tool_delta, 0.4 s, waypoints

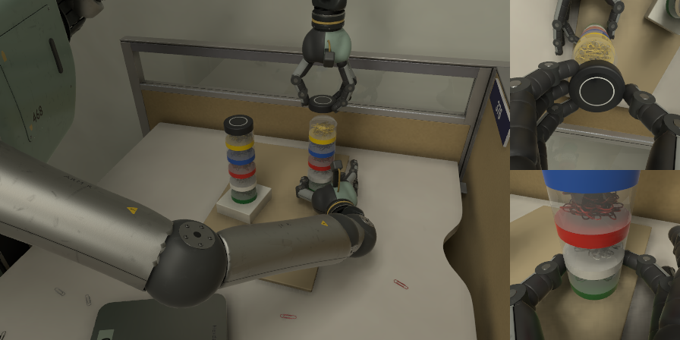R 125 570 743, -11 19 97, 99 -7 12, 51, tips 0 -36 144, 23 78 145, 0 32 146, -23 77 145. L 124 381 765, 0 100 0, -99 0 17, 52, tips 0 37 145, 23 -24 147, 0 -33 147, -23 -23 147. Base. Camera 609, -3 59 81, 100 5 0

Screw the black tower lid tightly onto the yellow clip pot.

R500500500500500500486t500530491i500500500m500454480r500500500 L514499508500501452485t500485497i500509497m500507499r500509498 B500500500
